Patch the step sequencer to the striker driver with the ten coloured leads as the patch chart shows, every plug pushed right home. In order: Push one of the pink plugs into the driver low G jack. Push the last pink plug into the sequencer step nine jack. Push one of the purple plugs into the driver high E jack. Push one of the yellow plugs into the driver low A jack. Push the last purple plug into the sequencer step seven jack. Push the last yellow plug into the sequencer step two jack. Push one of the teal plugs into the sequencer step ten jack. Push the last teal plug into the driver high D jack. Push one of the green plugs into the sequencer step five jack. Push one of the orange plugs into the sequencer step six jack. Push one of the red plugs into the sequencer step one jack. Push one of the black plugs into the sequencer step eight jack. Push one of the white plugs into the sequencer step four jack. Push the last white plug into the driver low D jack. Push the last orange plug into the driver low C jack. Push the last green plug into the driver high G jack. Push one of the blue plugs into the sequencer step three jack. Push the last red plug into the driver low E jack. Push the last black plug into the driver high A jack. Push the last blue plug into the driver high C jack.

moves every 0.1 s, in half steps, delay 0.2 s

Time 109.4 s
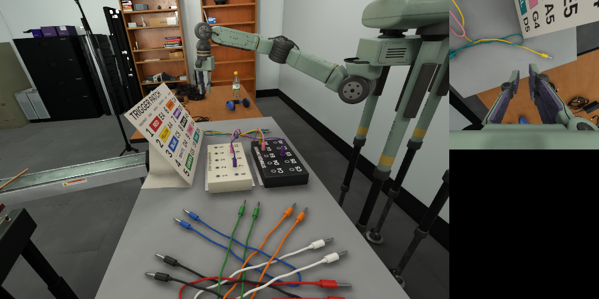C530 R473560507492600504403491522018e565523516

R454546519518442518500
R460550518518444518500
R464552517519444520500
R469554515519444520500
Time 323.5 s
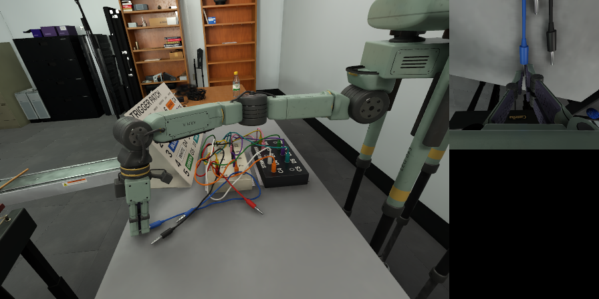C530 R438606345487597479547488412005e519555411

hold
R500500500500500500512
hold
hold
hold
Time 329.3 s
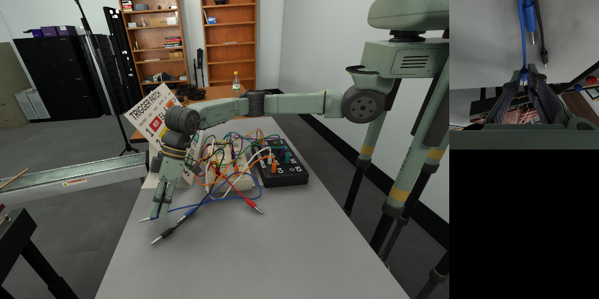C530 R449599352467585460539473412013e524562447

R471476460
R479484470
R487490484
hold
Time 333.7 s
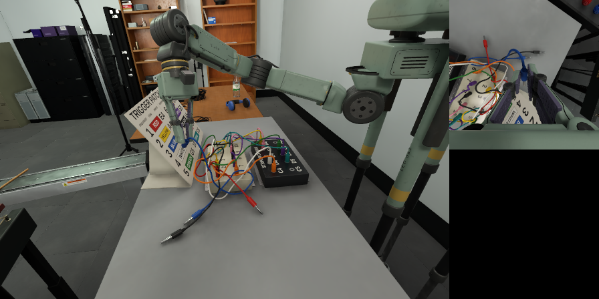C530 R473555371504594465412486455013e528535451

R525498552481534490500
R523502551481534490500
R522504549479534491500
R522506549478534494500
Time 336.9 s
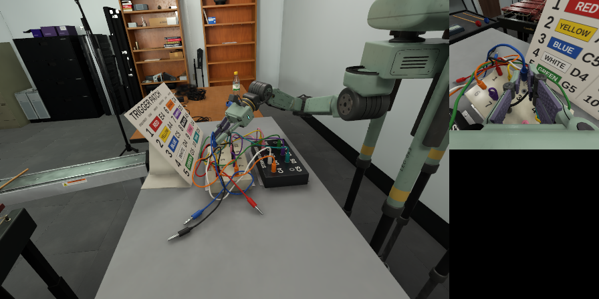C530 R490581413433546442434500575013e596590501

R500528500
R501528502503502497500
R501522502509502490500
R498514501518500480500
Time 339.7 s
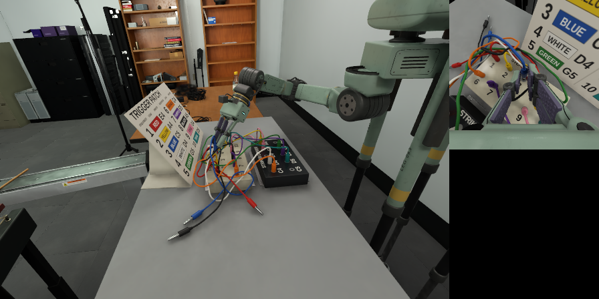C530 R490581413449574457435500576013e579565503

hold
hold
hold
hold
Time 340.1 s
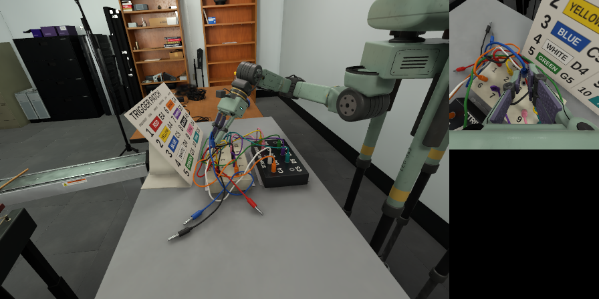C530 R489578412449574456434500576013e577563502

hold
R508498503500516500500
R515496505500532500500e509482505
R514496503500540500500
R506496500500540500500
R502496495500540500500
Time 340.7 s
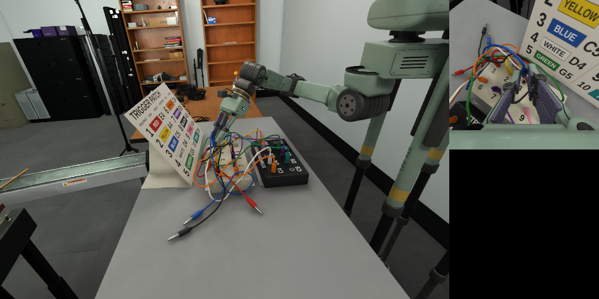C530 R491577412444574464446500584013e578560503

R503496492500540500500
R504498494500542500500
R502498495500542500500
R502498495500542500500
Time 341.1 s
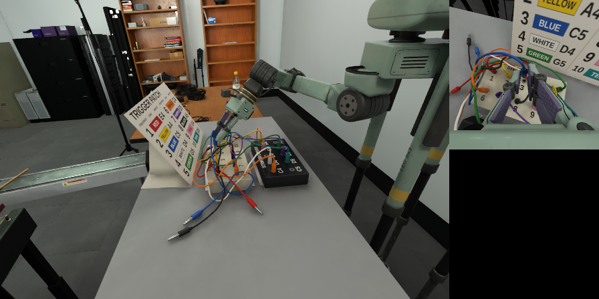C530 R492577412436574479468500595013e574554501

R501500493500540500500
R500500496500540500500
R500502494500540500500
R500502494500542500500
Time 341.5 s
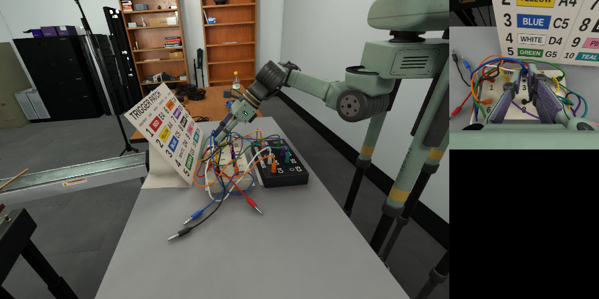C530 R492577410433574498497500600013e564545495

R500502494500540500500
R500504494502540499500e457444446
R500506496502542499500e460442443
R500508494500542500500
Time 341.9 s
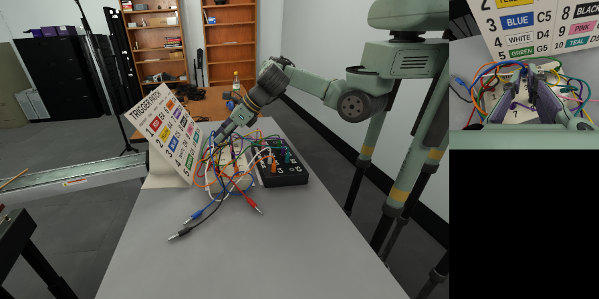C530 R492577409435574517525501597013e554538486

R500512494500538500500
R498520496500524500500
R500524500
R501524502
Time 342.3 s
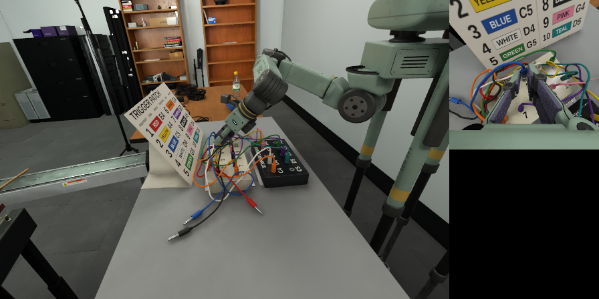C530 R492579408442574535552500585013e545530475

R496518502
R489510505
R479504511
R473500513
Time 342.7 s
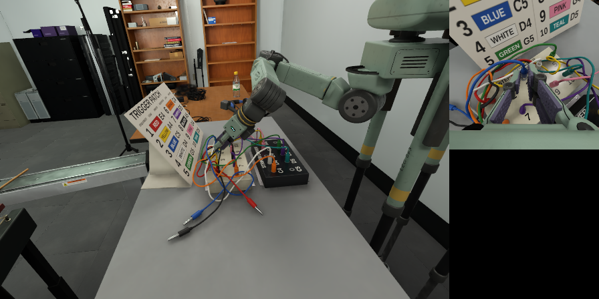C530 R491583408444574537556500583013e543532474

R470500512
R471498509
R479500506
R500500500
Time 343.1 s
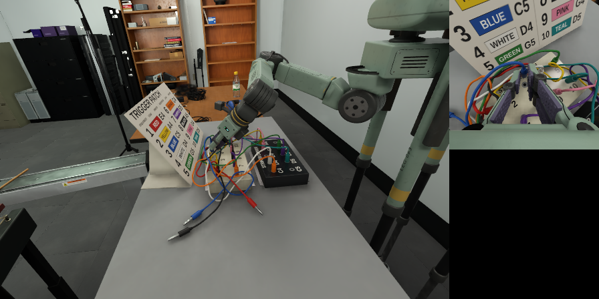C530 R486584410444574537556500583013e543532475

R520500492
R530500488
R529500491
R521502494
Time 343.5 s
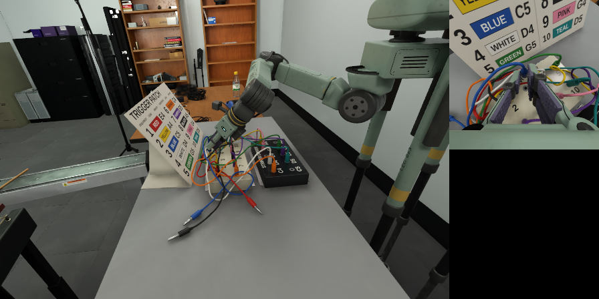C530 R486584411444574537555500583013e543533475

R515502494
R509500494
hold
hold
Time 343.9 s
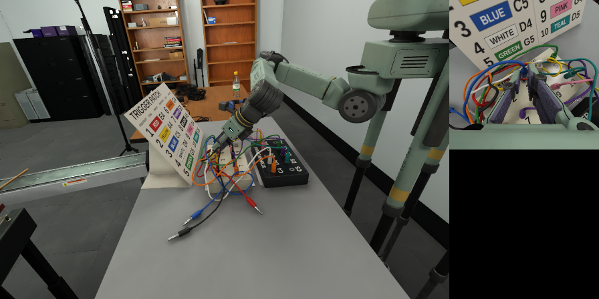C530 R491584409444574537555500583013e543532474

hold
hold
R500486500
R500472500
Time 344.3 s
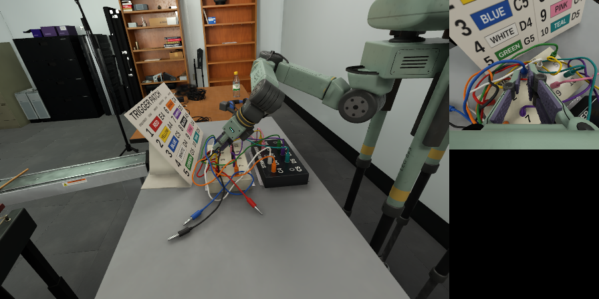C530 R491584408444574537555500583013e543532474

R500462500
R504464498
R514478492
R522496485
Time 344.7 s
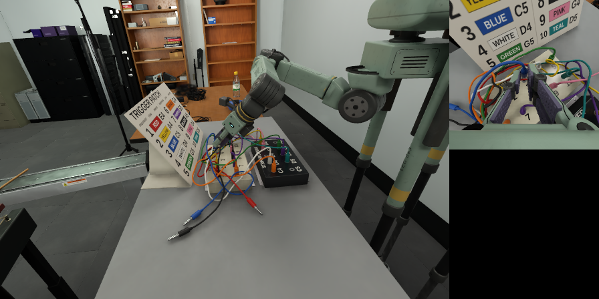C530 R491579408444574537555500583013e544530474

R519520488
R510536494
R498538501
R489528505
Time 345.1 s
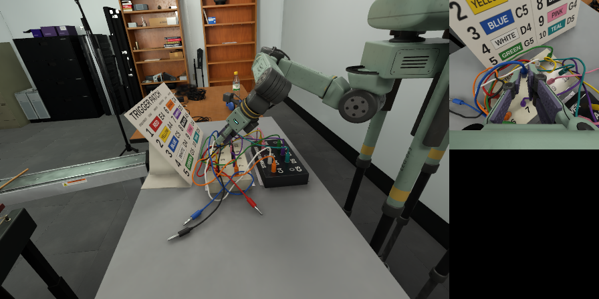C530 R494578406444574537555500583013e543529473

R477516513
R468508517
R463504519
R460500518
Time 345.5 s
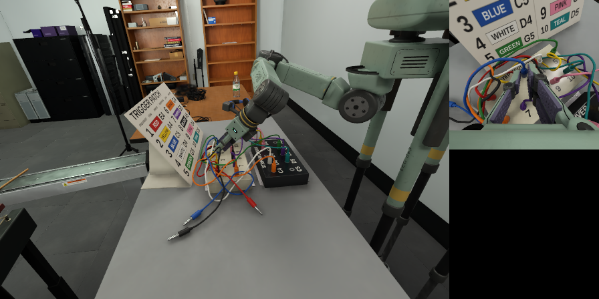C530 R491584408444574537556500583013e543532474

R461500516
R470500510
R483500505
R494498500
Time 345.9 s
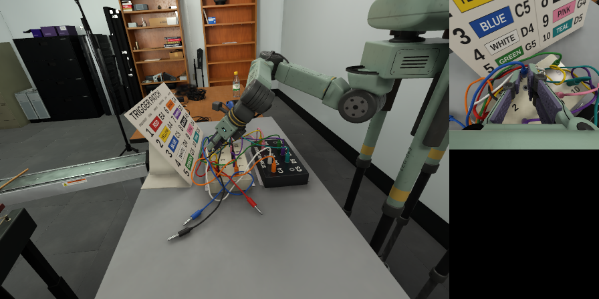C530 R484584411444574537556500583013e543532475

R509500496
R523500493
R530500490
R530500490
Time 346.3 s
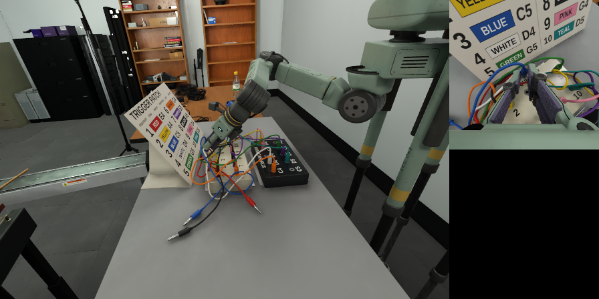C530 R483584411444574537555500583013e543533475

R524500490
R520498492
R513500495
R509500496
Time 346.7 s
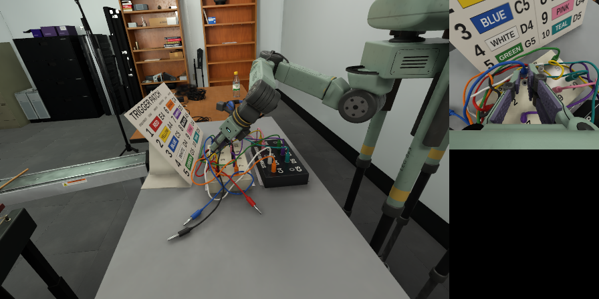C530 R489584409444574537555500583013e543532474

hold
hold
hold
hold
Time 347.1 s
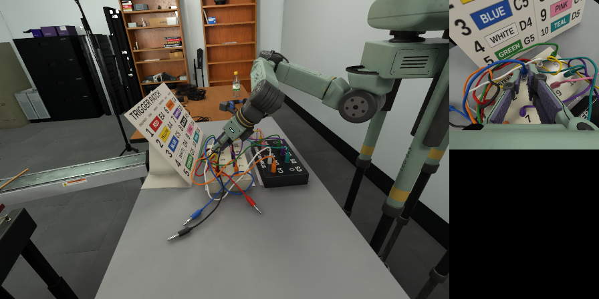C530 R491584408444574537555500583013e543532474

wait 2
R500504500
R500512500
R500522500
R500520500499500498500
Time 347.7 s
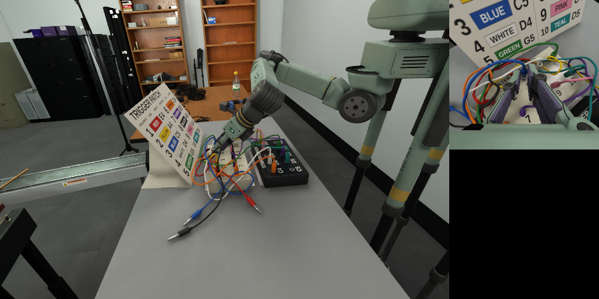C530 R491584408444574537555500583013e543532474

R500516500497500497500
R500510500495500493500e503500503
R500510500495500493500e507486501
R500512500494500491500e508482499
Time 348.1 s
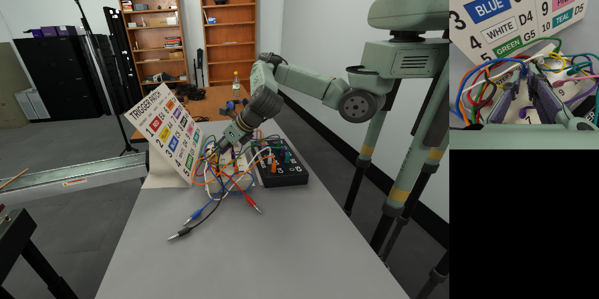C530 R491588408445575536556501583013e543533474

R500512500494500491500e507488501
R500514500e503498501
R500520500
R500528500
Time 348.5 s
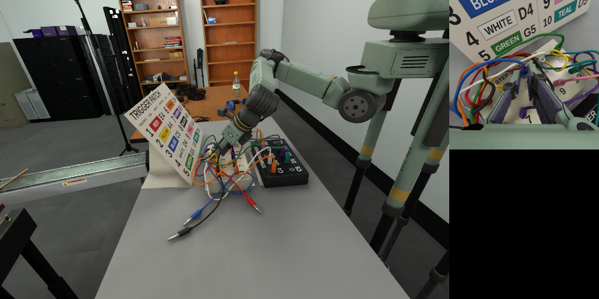C530 R491589408448578534556500583013e544530474

R500532500
R500528500
R500520500
R500520500
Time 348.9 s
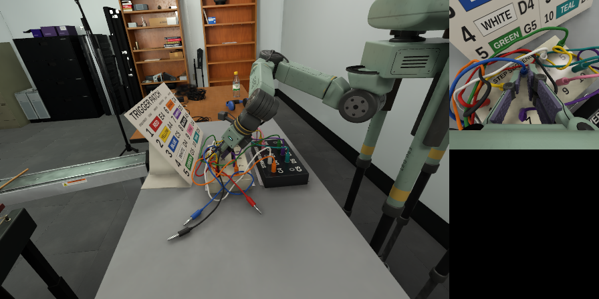C530 R491592408448578534556501583013e543531474

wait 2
R500510500499500498500
R500500500500500500510
R500498500500500500508
hold
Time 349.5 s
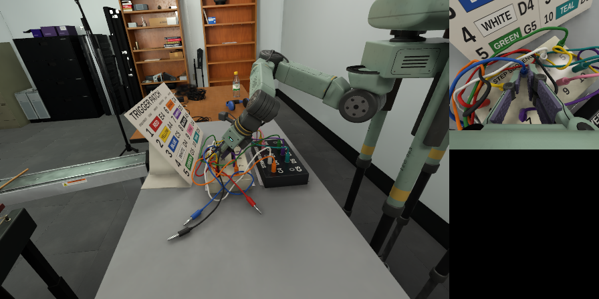C530 R491592408447577535556501583013e543531474

hold
R502498499
R509486494
R519472488
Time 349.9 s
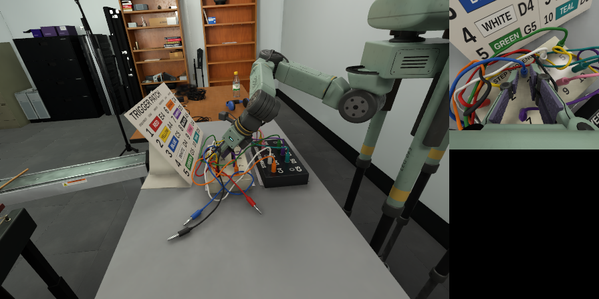C530 R491592408447577535556501583021e543531474

R529456482
R536446477
R534450478
R529456482
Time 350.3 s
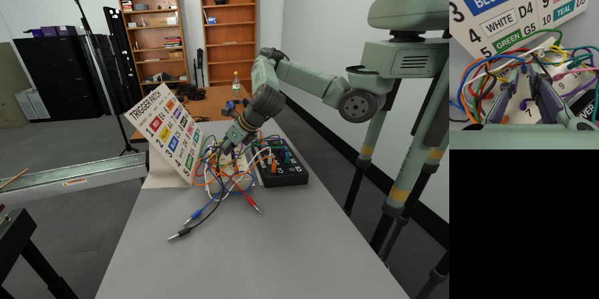C530 R495585405447577535556501583021e543527472

R527444482
R526432485500500500525
R514432492
R500448500
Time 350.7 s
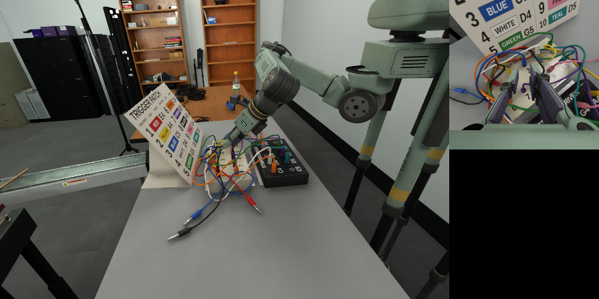C530 R501576402447577535556501583021e544523470

R494472502
R496488502
hold
hold
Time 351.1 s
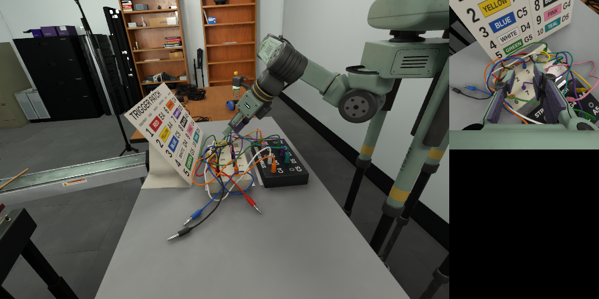C530 R502565401447577535556501583044e546518469

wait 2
B498502500
B492507500
B484514500
B475521500
